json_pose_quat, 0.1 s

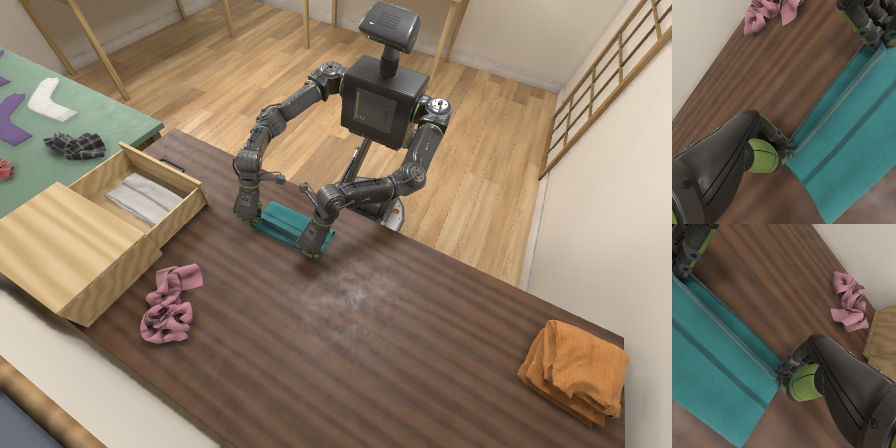R 652 -154 35, -24 -5 -97, 95 21 -25, 0, tips 14 43 122, 22 48 125, 4 46 125, -13 47 121, -27 49 109. L 652 65 38, -23 6 -97, -93 27 24, 0, tips 15 -45 124, 22 -51 126, 3 -45 125, -12 -47 121, -28 -49 109. Base. Camera 1057 329 886, -51 -24 -83, -49 87 5
{"right": {"position": [0.652, -0.154, 0.035], "rotation": [0.079, -0.622, -0.773, 0.096], "gripper": 0.000, "thumb": [0.014, 0.043, 0.122], "index": [0.022, 0.048, 0.125], "middle": [0.004, 0.046, 0.125], "ring": [-0.013, 0.047, 0.121], "little": [-0.027, 0.049, 0.109]}, "left": {"position": [0.652, 0.065, 0.038], "rotation": [0.074, 0.595, -0.794, -0.096], "gripper": 0.000, "thumb": [0.015, -0.045, 0.124], "index": [0.022, -0.051, 0.126], "middle": [0.003, -0.045, 0.125], "ring": [-0.012, -0.047, 0.121], "little": [-0.028, -0.049, 0.109]}, "base": [0.000, 0.000, 0.000]}

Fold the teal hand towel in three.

{"right": {"position": [0.654, -0.155, 0.037], "rotation": [0.069, -0.623, -0.774, 0.083], "thumb": [0.017, 0.053, 0.116], "index": [0.021, 0.045, 0.122], "middle": [0.004, 0.052, 0.124], "ring": [-0.014, 0.058, 0.122], "little": [-0.029, 0.061, 0.110]}, "left": {"position": [0.653, 0.065, 0.039], "rotation": [0.061, 0.596, -0.796, -0.083], "thumb": [0.017, -0.055, 0.116], "index": [0.020, -0.047, 0.123], "middle": [0.004, -0.052, 0.124], "ring": [-0.013, -0.057, 0.122], "little": [-0.029, -0.059, 0.110]}}
